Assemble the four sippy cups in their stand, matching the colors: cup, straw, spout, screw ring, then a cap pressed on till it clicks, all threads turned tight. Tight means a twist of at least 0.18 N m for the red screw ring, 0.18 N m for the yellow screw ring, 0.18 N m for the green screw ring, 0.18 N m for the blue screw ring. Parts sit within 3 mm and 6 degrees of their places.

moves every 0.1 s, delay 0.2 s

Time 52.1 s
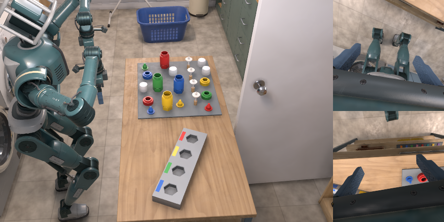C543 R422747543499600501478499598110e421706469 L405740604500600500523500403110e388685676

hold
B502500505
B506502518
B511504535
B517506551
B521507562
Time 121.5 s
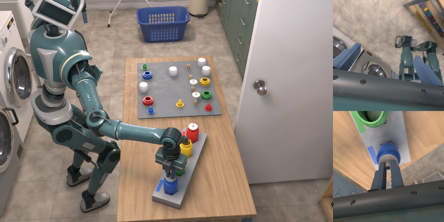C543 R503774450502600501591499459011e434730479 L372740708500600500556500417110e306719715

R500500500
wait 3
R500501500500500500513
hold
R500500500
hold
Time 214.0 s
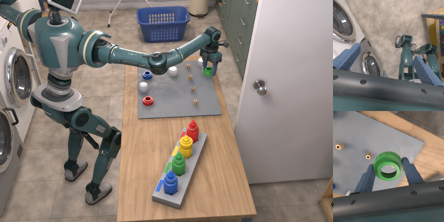C543 R553760602500600500562500421055e489723569 L321740727500600500585500447110e258719706

B466483436
B462482430
B461481428
B463482430
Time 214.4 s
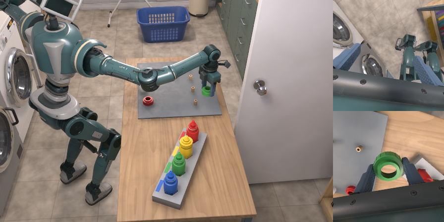C543 R546760557500600500548500412055e479723539 L338740718500600500575500434110e271719708

B467484436
B472486446
B479489460
B487493476
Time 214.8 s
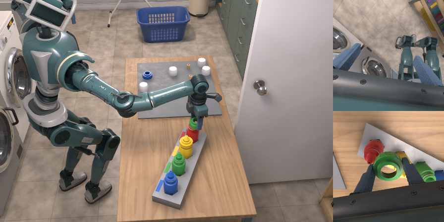C543 R528760504500600501530501404055e458723499 L356740703500600500561500421110e289719707

hold
hold
hold
hold
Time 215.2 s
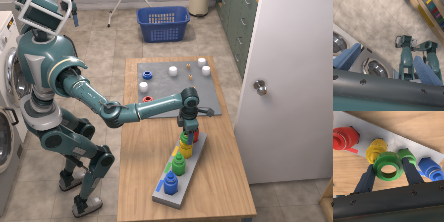C543 R520760489500600501524501403055e447723484 L361740698500600500556500417110e296719706

hold
R500500500
hold
hold
R497499494500492500500
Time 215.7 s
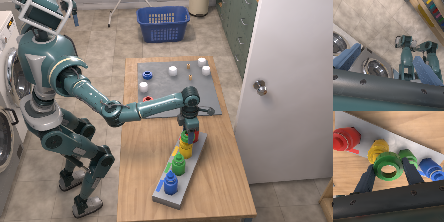C543 R521760490500600500524500403055e448723485 L361740699500600500556500417110e295719706

R493499486500484500500
R488499478500481501500
R486499473500481501500
R486501473500482501500
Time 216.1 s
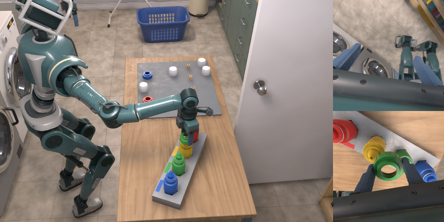C543 R519760486500600500538500407055e446723484 L361740699500600500556500417110e295719706

R487504476500482500500
R490505482500481501500
R494504489500482501500
R498503495500489500500
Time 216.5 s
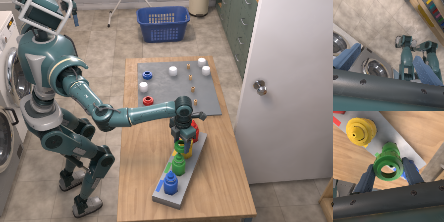C543 R513761476500600500561500421055e440722479 L361740699500600500556500417110e295719706

R499501498500496500500
hold
hold
R499503501501500499500
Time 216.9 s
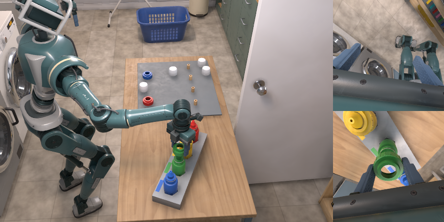C543 R512762473500600500572500430055e438722477 L361740699500600500556500417110e295719706

R498506501
R498512500
R500518500
R500523500
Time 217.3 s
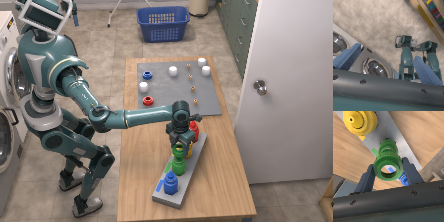C543 R512764474501600501572500430055e437722477 L361740699500600500556500417110e295719706

R500524499
R500519499
R500513500
hold
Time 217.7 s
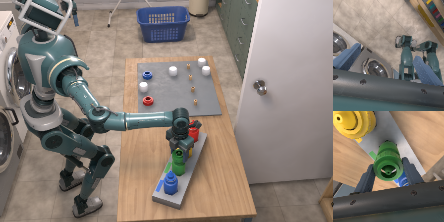C543 R512773473500600501571500430055e436722476 L361740699500600500556500417110e295719706

hold
hold
R500501500501512500500
R500501500501525500500
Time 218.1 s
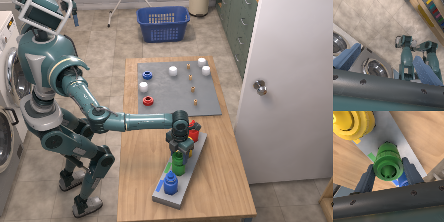C543 R512775473501600501571500430055e436722476 L361740699500600500556500417110e295719706

R500501501500539500500
R500502501500549500500
R500502501500553499500
R500502500501554499500
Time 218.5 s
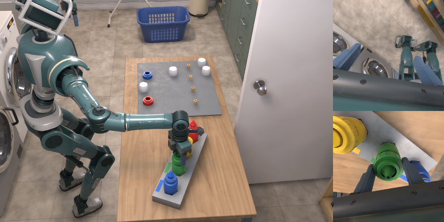C543 R512775473501600500536500407055e436722476 L361740699500600500556500417110e295719706

R500502500501554499500
R501502500500554499500
R501502501500554499500
R501502501500555499500
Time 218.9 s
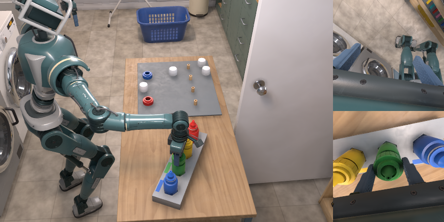C543 R511775473501600501460501408055e436722476 L361740699500600500556500417110e295719706

R501502500500555499500
R501502500500554499500
R501502500500554499500e499502499
R501502500499554499500
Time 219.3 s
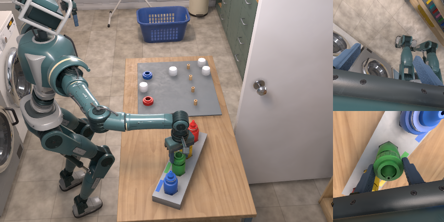C543 R511775473500600501407501464055e436721476 L361740699500600500556500417110e295719706

R501502500499554499500
R501502500499554499500
R501502500500555499500
R501502499500553499500
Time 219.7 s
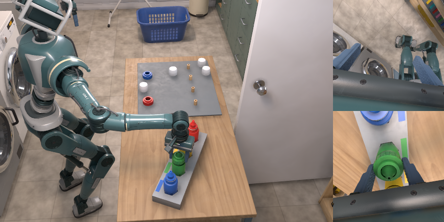C543 R511775474500600501409500541055e436722476 L361740699500600500556500417110e295719706

R501502499499544499500
R501502499499532499511
R501502499499510500500
R501502499500487500500
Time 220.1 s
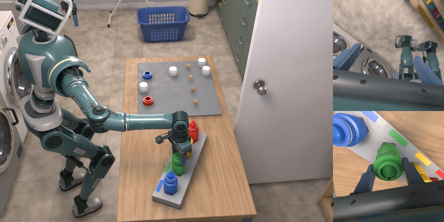C543 R511776474501600502456499590055e436722476 L361740699500600500556500417110e295719706

R500500500500466500500
R500499500500452500500
R500500500500445500500
R500500500500444501500e500502499
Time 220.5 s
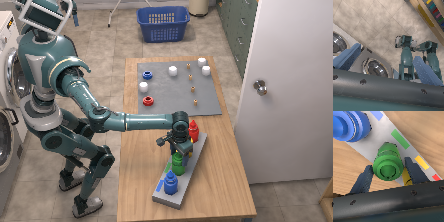C543 R512776473501600501434499575066e436722476 L361740699500600500556500417110e295719706

R500500500500444501500
R500500501500443500500
R500500500500443500500
R500500500500444501500
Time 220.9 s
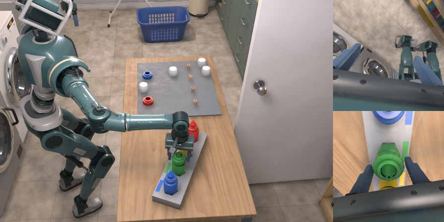C543 R512776474501600501400501503066e436722476 L361740699500600500556500417110e295719706

R500500500500444501500
R500500500500444501500
R500500500500444500500
R500500500500443500500
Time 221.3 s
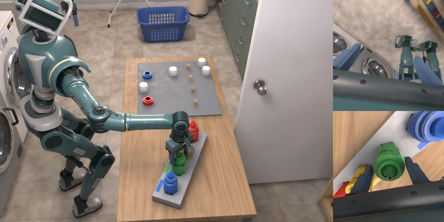C543 R512776474501600501430501429066e436722476 L361740699500600500556500417110e295719706

R500500500500443501500
R500500500500444501500e501503499
R500500500500444501500
R500500500501444501500
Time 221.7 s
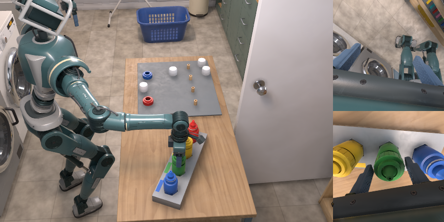C543 R512776474501600501504501400066e436721476 L361740699500600500556500417110e295719706

R500500500500444501500
R500500500500444500500
R500500500500443500500
R500500500500443501500
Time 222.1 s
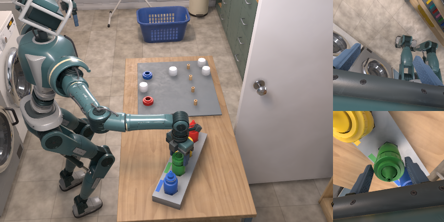C543 R512776474501600501576500434066e436722476 L361740699500600500556500417110e295719706

R500500500500444501500
R500500500500444501500
R500500500500444501500
R500500500500444501500
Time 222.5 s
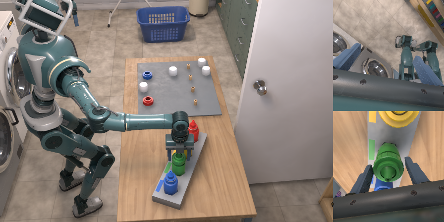C543 R512776474501600501599499511066e436722476 L361740699500600500556500417110e295719706

R500500500501444501500
R500500500501446501500e500504500 Le500499500
R500500500500457501500
R501500500500471500484
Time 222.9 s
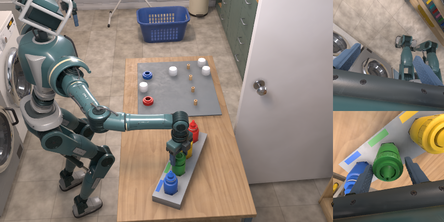C543 R511776474501600502560498580066e436721476 L361740699500600500556500417110e295719706

hold
R500500500500499500500
R500500500
hold
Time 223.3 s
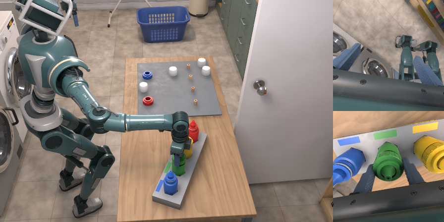C543 R512776474501600501529498596056e436722476 L361740699500600500556500417110e295719706

hold
R500500500500513500490
R500500500500526500500
R500500500500540499500
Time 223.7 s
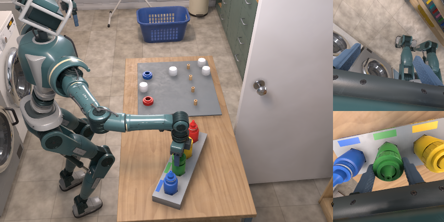C543 R512776474501600501532498595056e436722476 L361740699500600500556500417110e295719706

R500500500500549499500
R500500500500554499500
R500500500500555500500
R500500500500555500500
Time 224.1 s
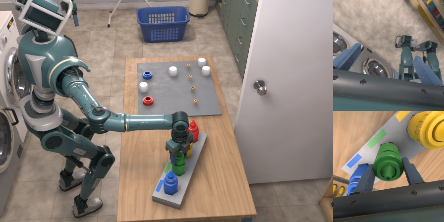C543 R512776473501600501581498559056e436722476 L361740699500600500556500417110e295719706

R500500501500555499500
R500501501500555499500
R500501500500554499500
R500501500500554500500
